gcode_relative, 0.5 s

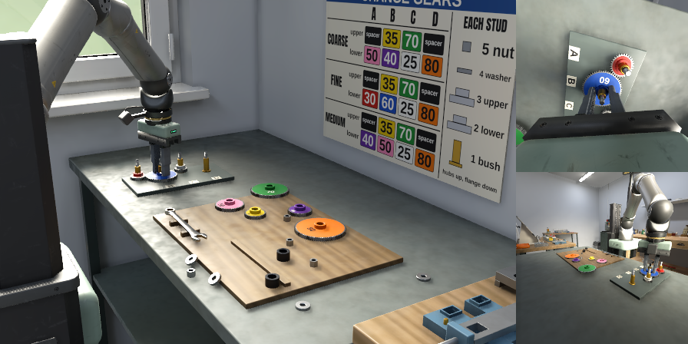R 504 -419 36, 0 0 -100, 95 30 0, 24. Base. Camera -875 54 506, 84 -45 -32, -48 -88 -1

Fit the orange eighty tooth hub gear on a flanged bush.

G91 G1 X0.1 Y-0.1 Z12.2 A0.0 B0.0 C0.0 S33.4
